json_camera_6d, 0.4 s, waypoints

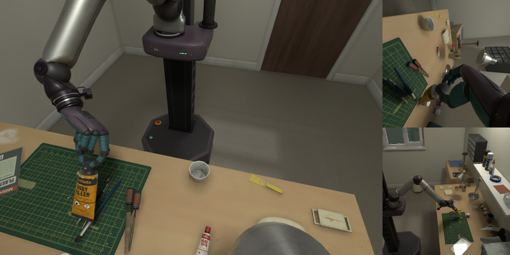R -262 85 514, -16 98 8, 98 16 -13, 23, tips 16 28 124, 24 67 126, 5 64 124, -10 43 56, -22 42 51. Camera 632, 1 -68 -73
{"arm": {"position": [-0.262, 0.085, 0.514], "rotation": [0.142, -0.057, 0.988, 0.978, 0.164, -0.131], "gripper": 0.023, "thumb": [0.016, 0.028, 0.124], "index": [0.024, 0.067, 0.126], "middle": [0.005, 0.064, 0.124], "ring": [-0.010, 0.043, 0.056], "little": [-0.022, 0.042, 0.051]}}

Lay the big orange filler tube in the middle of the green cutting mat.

{"arm": {"position": [-0.360, 0.067, 0.544], "rotation": [0.149, -0.039, 0.988, 0.974, 0.179, -0.140], "gripper": 0.007, "thumb": [0.017, 0.053, 0.115], "index": [0.022, 0.050, 0.120], "middle": [0.005, 0.054, 0.120], "ring": [-0.011, 0.044, 0.055], "little": [-0.021, 0.041, 0.052]}}
